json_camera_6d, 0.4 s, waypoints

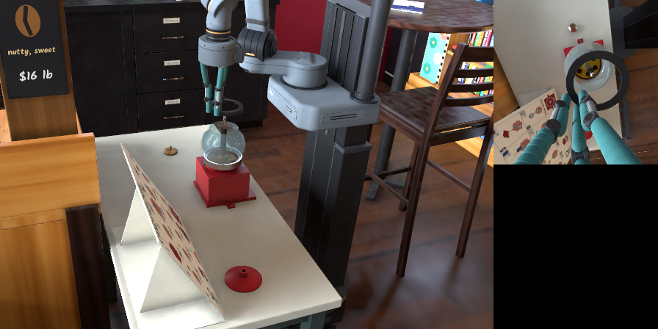R -89 -155 1482, -7 87 49, 62 -34 70, 17. Camera 920, 6 -86 -50
{"arm": {"position": [-0.089, -0.155, 1.482], "rotation": [-0.781, -0.350, 0.517, 0.621, -0.343, 0.705], "gripper": 0.017}}

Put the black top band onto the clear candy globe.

{"arm": {"position": [-0.094, -0.111, 1.512], "rotation": [-0.780, -0.355, 0.515, 0.621, -0.347, 0.703], "gripper": 0.010}}
